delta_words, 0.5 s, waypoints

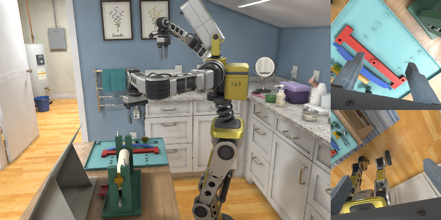R -16 154 1685, 0 100 0, 25 0 97, 110. L -148 404 1220, 0 100 -1, -79 0 -61, 65. Base. Camera 635, -1 28 96, 100 2 0

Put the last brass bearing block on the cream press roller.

L right 9 down 103 away 160 tipaway 1 cw 23 close 3 B500500500
